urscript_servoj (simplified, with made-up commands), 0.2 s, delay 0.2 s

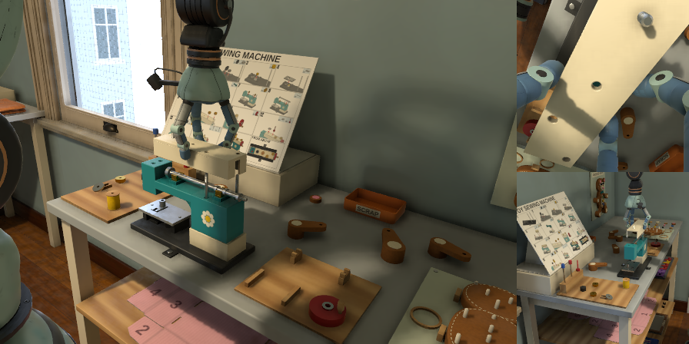R joints -9 10 113 -1 50 9, 400 65 198, -2 1 -100, 100 0 -2, 53, tips 0 -43 147, 23 20 144, -23 20 144. Torso joints 271. Base. Camera -125 -429 435, 76 53 -37, 58 -81 5
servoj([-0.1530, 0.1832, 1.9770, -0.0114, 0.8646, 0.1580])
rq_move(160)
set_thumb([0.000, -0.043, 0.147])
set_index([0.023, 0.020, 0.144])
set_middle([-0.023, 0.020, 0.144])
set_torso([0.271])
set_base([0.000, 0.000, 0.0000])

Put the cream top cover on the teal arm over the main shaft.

servoj([-0.1525, 0.2056, 1.9914, -0.0120, 0.8276, 0.1579])
rq_move(187)
set_thumb([0.000, -0.025, 0.143])
set_index([0.018, 0.011, 0.141])
set_middle([-0.018, 0.011, 0.141])
